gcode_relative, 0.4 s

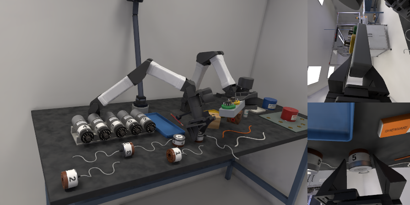R 411 110 19, 47 17 -87, -37 93 -1, 75. L 495 240 205, 69 -72 1, 15 13 -98, 34. Camera 1195 -638 541, -81 49 -33, 49 87 10

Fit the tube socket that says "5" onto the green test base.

T1 G91 G1 X1.0 Y1.4 Z0.4 A0.4 B-0.3 C0.0 S44.3
T2 G91 G1 X0.0 Y0.0 Z0.0 A0.0 B0.0 C0.0 S23.8
